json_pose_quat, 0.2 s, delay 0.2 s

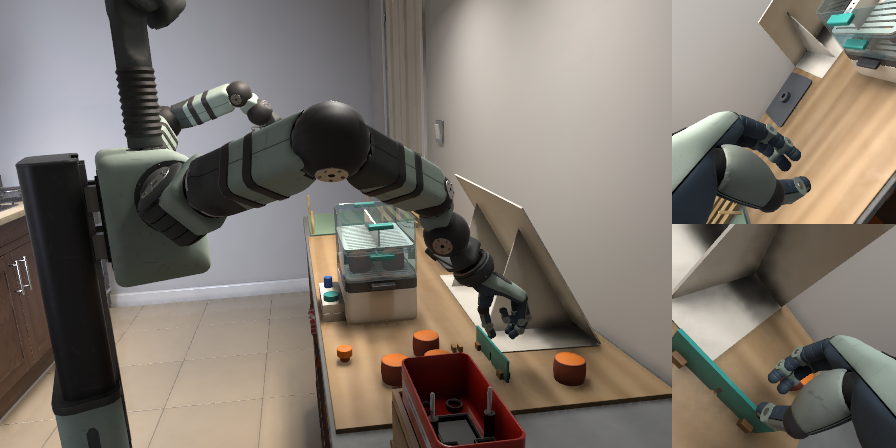R 525 -409 81, -1 0 -100, 94 -35 -1, 19, tips 13 24 104, 20 55 105, 5 55 105, -8 33 55. L 468 300 274, 0 0 -100, -87 49 0, 15, tips 12 -26 104, 20 -53 105, 5 -53 105, -8 -33 55. Base. Camera -41 -995 462, 41 88 -23, 90 -44 -6
{"right": {"position": [0.525, -0.409, 0.081], "rotation": [0.002, -0.821, -0.571, 0.003], "gripper": 0.019, "thumb": [0.013, 0.024, 0.104], "index": [0.020, 0.055, 0.105], "middle": [0.005, 0.055, 0.105], "ring": [-0.008, 0.033, 0.055]}, "left": {"position": [0.468, 0.300, 0.274], "rotation": [0.001, -0.507, 0.862, -0.001], "gripper": 0.015, "thumb": [0.012, -0.026, 0.104], "index": [0.020, -0.053, 0.105], "middle": [0.005, -0.053, 0.105], "ring": [-0.008, -0.033, 0.055]}, "base": [0.000, 0.000, 0.000]}

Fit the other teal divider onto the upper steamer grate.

{"right": {"position": [0.525, -0.410, 0.077], "rotation": [0.001, -0.822, -0.569, 0.002], "gripper": 0.018, "middle": [0.005, 0.054, 0.105], "ring": [-0.008, 0.034, 0.054]}, "left": {"position": [0.469, 0.299, 0.274], "thumb": [0.012, -0.025, 0.104], "middle": [0.005, -0.054, 0.105]}}
